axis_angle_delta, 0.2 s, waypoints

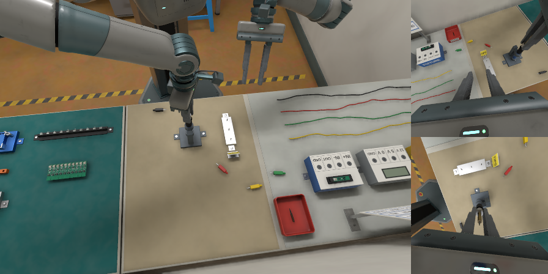R 509 -175 150, 0 0 -100, 72 -69 0, 20. L 525 54 208, 48 -32 -82, -56 -83 0, 40. Base. Camera 856 -319 777, -36 22 -90, 50 87 1

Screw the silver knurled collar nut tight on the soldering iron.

right position: -0.1 -0.1 0.0; rotation: -0.01 0.00 -1.00 35.5; gripper: 0.0
left position: 0.0 0.0 0.0
base: 0.0 0.0 0.0
